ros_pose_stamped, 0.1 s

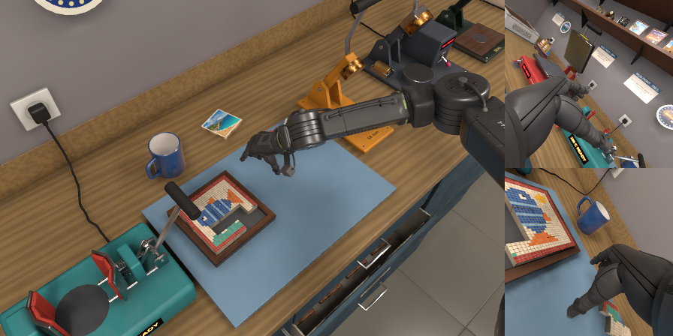R 591 -371 929, 4 -11 -99, 100 -4 5, 56, tips 12 -7 104, 13 86 105, 5 36 62, -8 33 55, -18 32 50. L 457 240 1162, 60 -80 -3, -80 -59 -8, 81, tips 13 10 103, 18 -89 104, 3 -89 105, -11 -90 102, -24 -88 86. Base. Camera 375 203 1700, 23 -57 -79, -93 -37 -1
right_pose: {position: {x: 0.5909, y: -0.3709, z: 0.9293}, orientation: {x: 0.720, y: 0.691, z: -0.025, w: 0.056}}
right_gripper: {position: 0.0558}
right_thumb: {thumb_x: 0.0124, thumb_y: -0.0073, thumb_z: 0.1042}
right_index: {index_x: 0.0128, index_y: 0.0862, index_z: 0.1048}
right_middle: {middle_x: 0.0048, middle_y: 0.0362, middle_z: 0.0618}
right_ring: {ring_x: -0.0078, ring_y: 0.0334, ring_z: 0.0549}
right_little: {little_x: -0.0176, little_y: 0.0323, little_z: 0.0505}
left_pose: {position: {x: 0.4566, y: 0.2402, z: 1.1617}, orientation: {x: 0.629, y: -0.347, z: 0.633, w: 0.289}}
left_gripper: {position: 0.0806}
left_thumb: {thumb_x: 0.0126, thumb_y: 0.0103, thumb_z: 0.1033}
left_index: {index_x: 0.0178, index_y: -0.0890, index_z: 0.1043}
left_middle: {middle_x: 0.0033, middle_y: -0.0895, middle_z: 0.1053}
left_ring: {ring_x: -0.0106, ring_y: -0.0901, ring_z: 0.1021}
left_little: {little_x: -0.0236, little_y: -0.0879, little_z: 0.0857}
base: {forward: 0.0000, left: 0.0000, turn_left: 0.000}

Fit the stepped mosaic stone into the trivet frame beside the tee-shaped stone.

right_pose: {position: {x: 0.5916, y: -0.3884, z: 0.9292}, orientation: {x: 0.784, y: 0.620, z: -0.010, w: 0.025}}
right_gripper: {position: 0.0555}
right_thumb: {thumb_x: 0.0125, thumb_y: -0.0073, thumb_z: 0.1044}
right_index: {index_x: 0.0128, index_y: 0.0861, index_z: 0.1050}
right_middle: {middle_x: 0.0048, middle_y: 0.0362, middle_z: 0.0617}
right_ring: {ring_x: -0.0079, ring_y: 0.0334, ring_z: 0.0550}
right_little: {little_x: -0.0174, little_y: 0.0322, little_z: 0.0506}
left_pose: {position: {x: 0.4565, y: 0.2404, z: 1.1618}, orientation: {x: 0.629, y: -0.347, z: 0.633, w: 0.289}}
base: {forward: 0.0000, left: -0.0001, turn_left: 0.000}
